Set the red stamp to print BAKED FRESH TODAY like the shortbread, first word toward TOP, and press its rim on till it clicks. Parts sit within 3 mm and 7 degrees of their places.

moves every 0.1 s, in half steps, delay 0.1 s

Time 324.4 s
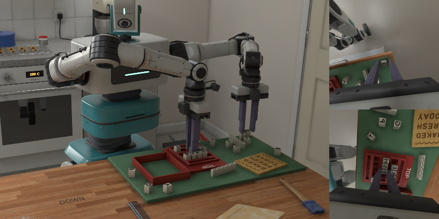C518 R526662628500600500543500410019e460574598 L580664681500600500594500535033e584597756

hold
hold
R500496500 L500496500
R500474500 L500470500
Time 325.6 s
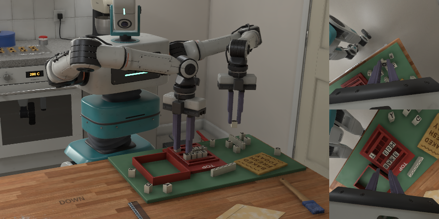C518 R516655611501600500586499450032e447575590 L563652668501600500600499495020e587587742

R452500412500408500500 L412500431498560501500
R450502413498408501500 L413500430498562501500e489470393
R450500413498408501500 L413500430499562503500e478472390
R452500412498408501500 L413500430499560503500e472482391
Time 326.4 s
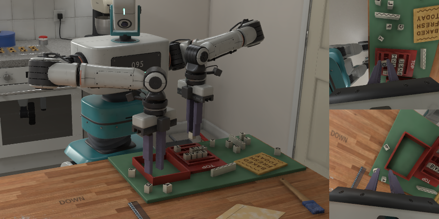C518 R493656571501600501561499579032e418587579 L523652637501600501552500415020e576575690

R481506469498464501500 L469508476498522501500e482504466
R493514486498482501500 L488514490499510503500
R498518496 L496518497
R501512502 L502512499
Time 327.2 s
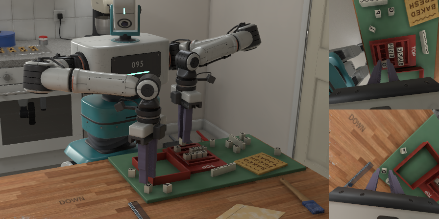C518 R491659567500600500547500588032e417589578 L519655634500600500543500410020e574577685

R502522499 L503526501
R502524499 L502528499
R500520500 L500522500499502498500
R498514501 L500518500
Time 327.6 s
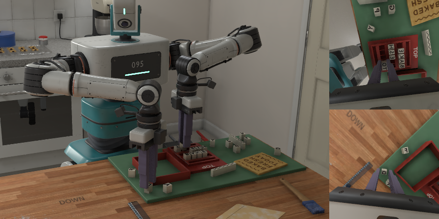C518 R491663567500600500546500589032e417591578 L520660634500600500543500410020e575579684

R500508500500500500485 L500514500500500500503
R502504499
hold
hold
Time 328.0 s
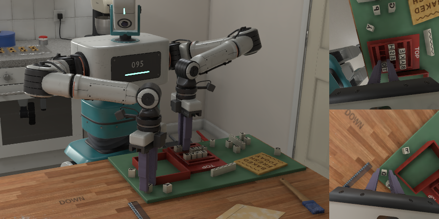C518 R491665567500600500546500589032e417592578 L520662634500600500543500410023e575580683

R500500500
L500500500
R500494500 L500496500
R500470500 L500472500
R501444502e498472505 L503452501
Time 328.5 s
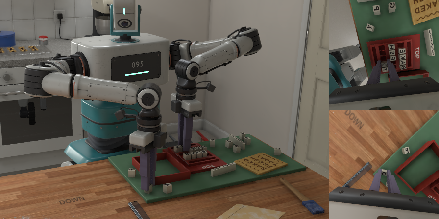C518 R491664567500600500546500589019e417591578 L520662634500600500543500410023e575580683

R505440513500510500500e504466507 L514464501500496500500
R513454529500526500500 L530488502500490500510
R525476552500548500500 L561500504500480500500
R536492573500568500500 L586502504500470500500
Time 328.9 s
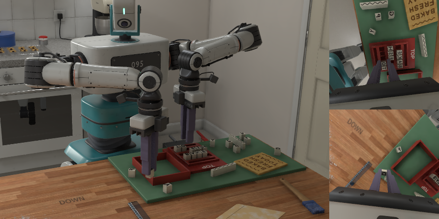C518 R493652571500600500559500581019e419584580 L525655634500600500548500412023e578578690

R543500590500582500500 L603500507500464500500e530504561
R545500598502590499500 L612500507502462499500
R546500600502592499500e555470518 L614498506500462500500
R548500599502592499500e562468524 L615500507499462498500
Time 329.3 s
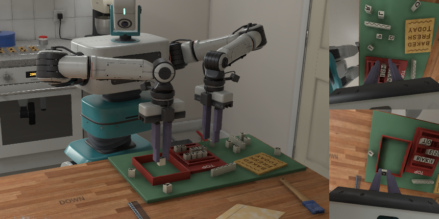C518 R503652592500600500595500531019e430579582 L548655636499600500570501429033e584580703

R548500599502594499500e565470529 L616500509501462497500
R546500600502594499500 L612500507502462499500
R547500597502594499500 L612500507499462498500
R547500597502592499500 L612500507499462498500
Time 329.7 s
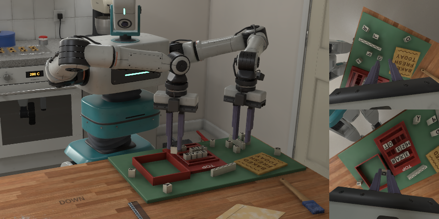C518 R512652611500600499595500469019e441574588 L570655637499600501586501449033e587583710

R544500592502586499500 L606500508499464498500
R538500581500578500500e557472552 L594502507501468497500
R529502559500556500500e540478542 L568504505501478497500
R517508536501534497500 L541506501499486498500
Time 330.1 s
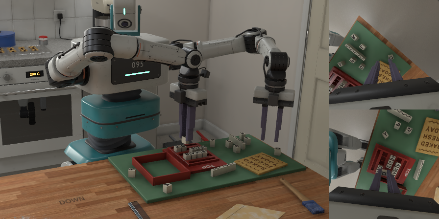C518 R522652631499600499557500418019e456568599 L594655639500600500597501475033e588585713

R507514517502516499500 L518512500
R502518504502504499500 L504516498
L499514498
R499504498
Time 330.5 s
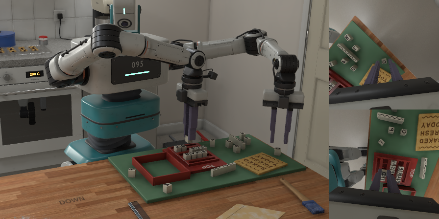C518 R524655636500600500543500410019e460568602 L599658639500600500598500481033e588587713

hold
L500498500
hold
hold
R499512498 L500512500
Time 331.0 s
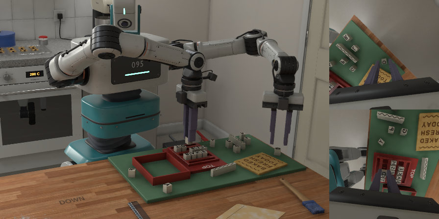C518 R524655636500600500543500410019e460568602 L599659639500600500598500481033e588587713

R497526499 L500522500
R500528500 L500526500
R500522500 L500522500
R500518500 L499514503
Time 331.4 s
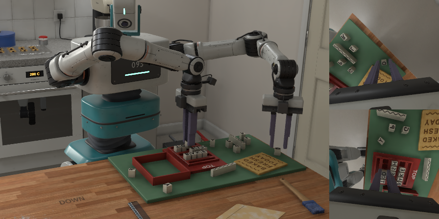C518 R524660636500600500543500410019e461570601 L599662639500600500598500481033e589588713

R500514500500500500503 L500508500500500500485
hold
R500502500
hold
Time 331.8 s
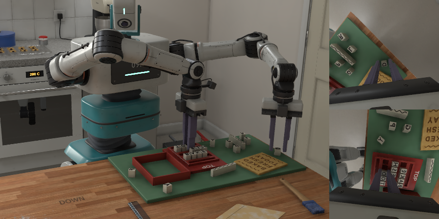C518 R524662636500600500543500410019e461571601 L599665639500600500598500481033e589589713

hold
hold
R500496500 L500494500
R500472500 L500470500e496482502
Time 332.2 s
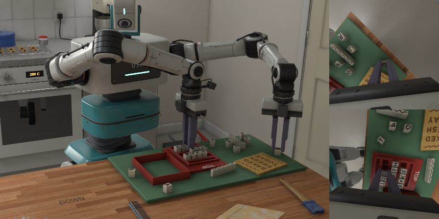C518 R524663636500600500543500410022e461571601 L599664639500600500598500481019e589589713

R500452496 L497444499
R496464484500490500500 L486440499500506500500
R490488469500476500511 L472454494500514500500
R483500439500454500500 L448476487501524502500
